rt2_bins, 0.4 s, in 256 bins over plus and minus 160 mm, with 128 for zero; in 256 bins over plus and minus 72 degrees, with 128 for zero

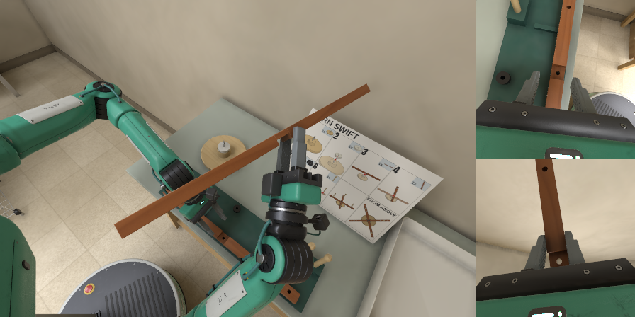R 696 0 473, 53 78 34, -16 49 -86, 30. L 542 39 93, 28 -56 -78, -90 -44 0, 50. Base. Camera 477 -186 779, 29 50 -82, 89 -46 4

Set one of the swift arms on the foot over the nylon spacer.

0 128 128 128 128 128 128 255 124 125 112 128 128 127 139 128 128 128
